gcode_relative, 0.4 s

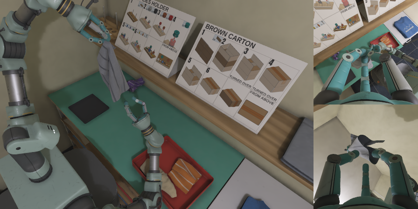R 473 111 347, -8 72 69, -90 25 -37, 37, tips 0 -27 147, 22 13 147, -23 13 147. L 442 195 656, 59 -40 -70, -20 -91 36, 0, tips 0 5 147, 6 -3 148, -7 -8 148. Base. Camera 47 -437 1043, 53 46 -71, 70 -71 6

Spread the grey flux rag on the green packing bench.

T1 G91 G1 X7.0 Y23.4 Z12.7 A1.2 B0.0 C-4.2 S37.3
T2 G91 G1 X0.0 Y0.0 Z0.0 A0.0 B0.0 C0.0 S42.0
